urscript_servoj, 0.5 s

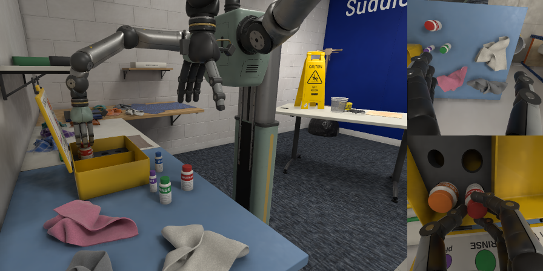R joints 96 15 -125 65 -59 19 53, 649 -150 125, 2 3 -100, -2 100 3, 27, tips 0 -20 144, 23 2 145, 0 25 147, -23 3 146. L joints 151 66 -139 127 -85 22 53, 399 369 342, 0 1 -100, -2 100 1, 126, tips 0 76 145, 23 -74 147, 0 -74 147, -23 -74 147. Torso joints 775. Base. Camera 670 853 412, -48 -83 -28, -87 49 1
servoj([1.6782, 0.2587, -2.1758, 1.1329, -1.0353, 0.3334, 0.9165]) # right
rq_move(201) # right
set_thumb([0.000, -0.020, 0.144]) # right
set_index([0.023, 0.002, 0.145]) # right
set_middle([0.000, 0.025, 0.147]) # right
set_ring([-0.023, 0.003, 0.146]) # right
servoj([2.6354, 1.1473, -2.4191, 2.2124, -1.4849, 0.3917, 0.9266]) # left
rq_move(0) # left
set_thumb([0.000, 0.076, 0.145]) # left
set_index([0.023, -0.074, 0.147]) # left
set_middle([0.000, -0.074, 0.147]) # left
set_ring([-0.023, -0.074, 0.147]) # left
set_torso([0.775])
set_base([0.000, 0.000, 0.0000])

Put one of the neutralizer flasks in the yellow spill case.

servoj([1.6530, 0.2521, -2.1791, 1.1153, -1.0203, 0.3230, 0.9118]) # right
rq_move(230) # right
set_thumb([0.000, -0.010, 0.141]) # right
set_index([0.023, 0.001, 0.145]) # right
set_middle([0.000, 0.009, 0.142]) # right
set_ring([-0.023, 0.004, 0.147]) # right
set_base([0.000, 0.000, 0.0001])
